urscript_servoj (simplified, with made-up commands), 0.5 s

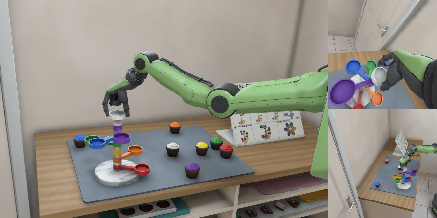R joints 67 1 45 -75 0, 773 -163 257, 0 0 -100, 100 -2 0, 27, tips -3 16 125, 34 73 125, 6 45 70, -10 42 62. Torso joints 800. Base. Camera 133 739 671, 42 -84 -34, -88 -46 5
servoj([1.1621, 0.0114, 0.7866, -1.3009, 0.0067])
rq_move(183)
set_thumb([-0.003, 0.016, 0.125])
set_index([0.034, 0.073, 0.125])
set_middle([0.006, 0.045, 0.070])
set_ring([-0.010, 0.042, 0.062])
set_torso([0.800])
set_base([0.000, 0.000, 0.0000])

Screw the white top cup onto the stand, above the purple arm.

rq_move(218)
set_thumb([0.009, 0.029, 0.125])
set_index([0.026, 0.060, 0.122])
set_middle([0.006, 0.045, 0.069])
set_ring([-0.010, 0.042, 0.061])
